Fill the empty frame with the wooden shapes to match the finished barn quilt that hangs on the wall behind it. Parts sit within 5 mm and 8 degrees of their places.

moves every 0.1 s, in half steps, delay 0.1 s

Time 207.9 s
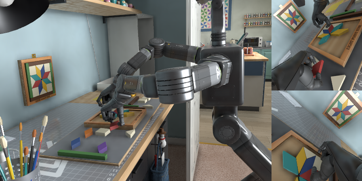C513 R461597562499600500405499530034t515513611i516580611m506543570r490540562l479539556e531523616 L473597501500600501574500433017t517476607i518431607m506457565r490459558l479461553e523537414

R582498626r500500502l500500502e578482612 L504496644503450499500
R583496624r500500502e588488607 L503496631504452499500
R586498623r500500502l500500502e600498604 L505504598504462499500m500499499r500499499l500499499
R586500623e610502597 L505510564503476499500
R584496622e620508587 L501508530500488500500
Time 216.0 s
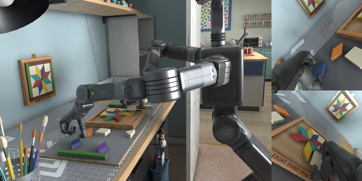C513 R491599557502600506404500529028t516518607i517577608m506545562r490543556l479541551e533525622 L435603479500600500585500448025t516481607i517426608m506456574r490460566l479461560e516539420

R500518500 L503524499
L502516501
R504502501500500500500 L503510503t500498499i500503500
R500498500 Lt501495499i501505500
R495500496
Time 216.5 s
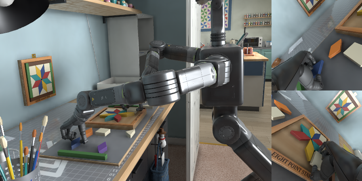C513 R490602557502600508404500529028t516518607i517577608m506545562r490543556l479541551e531527619 L434608479500600500585500448023t516480606i517427608m506456574r490460566l479461560e516541420

R493500496 Li501505500
Rt502508498i501491497 Lt500503500i499500500
R500498500t500503499i500497499 Lt499500500i500503499m500500499r500500499l500500499
Rt500499500i500501500 Lt500495499i501507497m500500497r500500497l500500497
Ri500501500 Lt501491498i502509496l501500497
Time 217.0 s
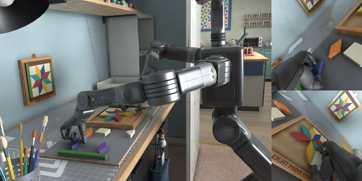C513 R489602556502600508404500529029t517518607i516577607m506545562r490543556l479541551e531527618 L434608479500600500585500448019t516478606i517432607m506456573r490460565l479461559e516541420

Rt499498501i500502501 Lt501492498m500500497r500500497
Rt499497502i500502503 Lt501490497i502511497m500500497r500500497l501499498
Rt498496503i499504505 Lm500500497l500500498
R501500503t499497503i499504505 Li501511496m500500497r500500497l500500498
R501502503i499505505 Lm500500497r500500497l500500498
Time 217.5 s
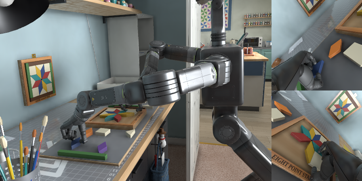C513 R489601556502600508404500529034t515513610i516579610m506545562r490543556l479541551e531527618 L435608479500600500585500448018t517477607i518432608m506456568r490460561l479460555e516541420

R501502503i499506504
L501496503m500500497r500499498l500499498
R501502504i500508503
R502498507i500508503 L501492503
R504484514499494497500i500508503 L502476501t500490496m500499498r499499499l500499499
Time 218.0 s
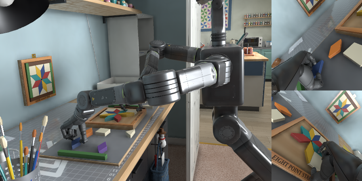C513 R489601556501600508404499528035t515512611i516580613m506545562r490543556l479541551e531527618 L435608479500600500585500448018t517477607i517432608m506456564r491459558l479460552e516541420

R508474528499484497500 L503456503
R517474566497464497500t500500501i500500499m500499502r500499501l500499501e554478588 L516436517500492500500
R529486601495442496500i500496497m500499506r500499502l501498503e593484631 L532430539500482500500r500499499l500499499e503488497
R538494629495426496500i500495497r500498506l500498505e630494653 L556448570500468500500e497488503
R540498634495420496500t500500499m500500506r500499504e648498638 L572478591500456500500
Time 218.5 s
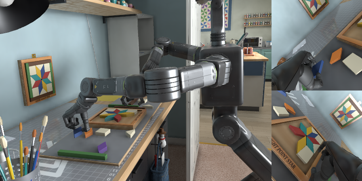C513 R492597570502600507400502499036t515512612i516584613m506544566r490542558l479540553e541523635 L438596484500600501589501455018t517477607i517432608m506455563r490458556l478458551e517538419

R533496617495430496500m500500506r500499507e632494600 L571494589502456501500
R525498594494444498500r500499505l501500502e603494561 L557500572502464501500
R519498579496450499500i499500500m500500504r500499503 L549500559503468499500
R520496577498452499500r500500502l500500502 L547500558503470499500
R519496579498452499500l500500502e570538536 L548498561503470499500
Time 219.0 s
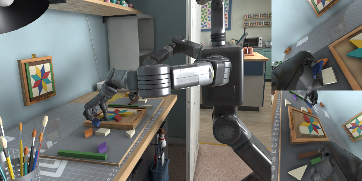C513 R499597596502600504415503448035t515513611i515582612m506544574r490540565l479539557e571522658 L453595503499600502599501486018t517477607i517432608m506455563r490458556l478458551e511537426

R521498580498452499500e561560533 L549498563502470501500
R523500580498450499500e551568524 L551498564500468500500
R527500590498444499500e545564518 L560498575501462498500
R528500605496436499500 L574498592503454499500e444486627
R526508592496442501500 L580500600503452499500e448492641
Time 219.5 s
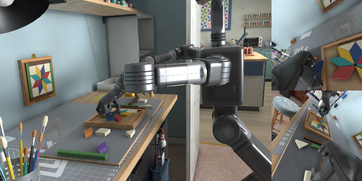C513 R505597618501600502445502417035t515513611i515582612m506544574r490540566l479539559e586535665 L466594520499600503599501516018t517477607i517432608m506455563r490458556l478458551e501537441

R518516562497458501500 L577498597502452501500e460494649
R510518528500478500500 L561504573501462498500e477488621
R504510508 L542508547501474498500e490476585
L521508521501486498500e498476547
R502500494 L508508507e500482521
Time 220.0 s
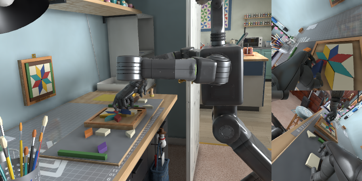C513 R508600629500600499467500406035t515513611i515582612m506544574r490540566l479539559e587539666 L481596540498600503589500546018t517477607i517432608m506455563r490458556l478458551e492534472

Le500490506
L501500498
hold
hold
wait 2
R501496496 L499498496
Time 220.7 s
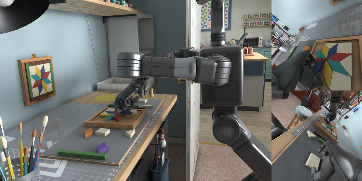C513 R508600629500600500467500406035t515513611i515582612m506544574r490540566l479539559e587540666 L481597540498600503588500547018t517477607i517432608m506455563r490458556l478458551e492532475

R500496494 L500498494
hold
hold
hold
R503510497500502500500 L501504498502504501500
R503522497 L501510498503506503500
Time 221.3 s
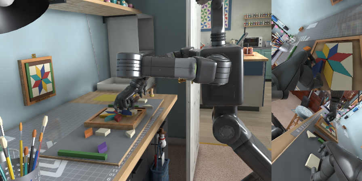C513 R507600629500600500467500406035t515513611i515582612m506544574r490540566l479539559e587540666 L481597540498600503588500547018t517477607i517432608m506455563r490458556l478458551e492532474

R503532497 L501516498
R501532498 L501518498
R501526498 L501518498
R501516498t501503497i501497496 L501512498
R501506498t501505495i501495495 L497506503
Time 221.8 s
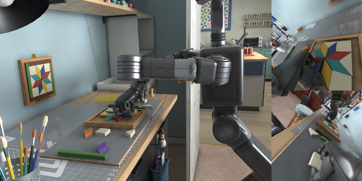C513 R508607629500600500466500406035t515513611i515582612m506544574r490540566l479539559e586542666 L481601540497600505589500545018t517477607i517432608m506455563r490458556l478458551e492534474

Rt501504496i501495496 L492502506
Rt501504498i501496499 L492500506
Rt500502500i500497500m500500499r500500499 L494498505t499492497i501508497r500499500
Rt500506500i501493499m500500497r500500497l500501498 L497498503t500497499i501503499
Rt500510499i501490497l501500497 Lt500501500i500499500r500501500
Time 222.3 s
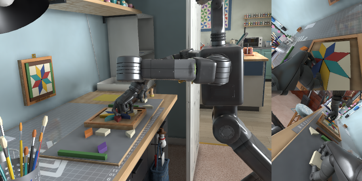C513 R508608629500600500466500406029t516517607i516578608m506544574r490540566l479539559e586543665 L479602541497600505589500545018t517477607i517432608m506455563r490458556l478458551e492535475

Rm500500497r500500497l501500497 L501498498t500502500r500501500
Rt501512497i502488496m500500497r500500497l501501498 Lt500503500i500498500
Rm500500497r500500497l500500498 Lt500503500i500497500
Rm500500497r500500497l500500498
Rm500500497r500500497l500500498
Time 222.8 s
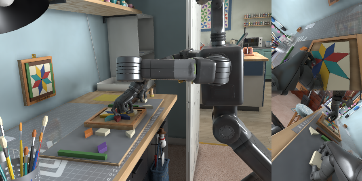C513 R508608629500600500466500406027t516518607i516576608m506544569r490540561l479540555e586543665 L479602542497600505589500545022t517480607i517430608m506455563r490458556l478458551e492535475

Lt500499500i499499500
R501496498m500500497r500501497l500501498 Lt500499500
R501494498 L501496496t499502500i499497500m500500501
Rm500500497l500501498 L499482491500504500500t498507502i498490502m500501505r500501504l500501501
R501490496m500501498r499501499 L493466481500510500500t498508504i498489504m500500506l501502505
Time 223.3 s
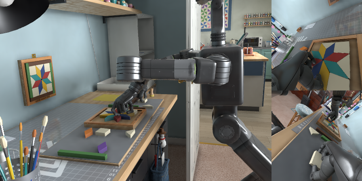C513 R507608629500600500466500406027t516518607i516576608m506544565r491541557l479541552e586542665 L479602542497600505589500545024t517480607i517428608m506455563r490458556l478458551e492535475

R503474497 L480462450498528499500i499493504m500500506r500501507l501502506e511468424
R500456494502502501500 L466470414497546501500m500500506e526468376
R487440473502512501500r500501499l500501500 L454478383496562501500m500501505r500500504l500500503e547476335
R471436445500524500500 L449482373496568501500i500501500l500500502
R451458414500538500500 L448486371496572499500m500500502r500500502
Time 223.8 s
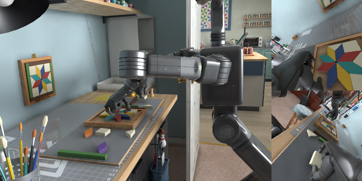C513 R507601627500600500463500407028t516518607i516576608m506545563r490542556l478541551e587540666 L473595527498600503598501517036t515488611i515418613m506456572r490460564l479460557e497528452

R435480392502550501500e439474481 L447484373498572499500
R428496379502556501500e419466471 L449486380498568499500l500501501
R427498377502556501500e406456458 L456486392497560501500
R429500378499556502500 L467488418497546501500
R430498382501556503500 L477490445499532502500
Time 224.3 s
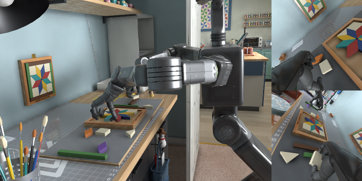C513 R491596601501600502429502429028t516518607i516576608m506545563r490542556l478542551e571533660 L460592496500600501592500460036t515488611i515418613m506456574r490460566l478461559e520532417

R432500383501556503500 L489496474500518500500
R428498381501556503500 L497500491
R427500379501558503500e387490383
R427500379501558503500e395492367
R427498377503560505500e404498351 L504496501
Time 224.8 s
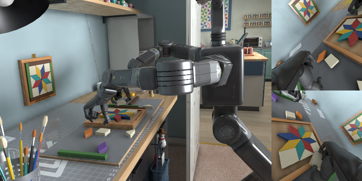C513 R473596572502600502405502470028t516518607i516576608m506545563r490542556l478542551e544526638 L457591489500600501585500447036t515488611i515418613m506456574r490460566l478461559e525533413

R427496379503558505500e419506341
R431502384503556503500e434524335
R436498394501550503500e452544345
R455506421501538503500e470558380
R473512452501526503500e486554418
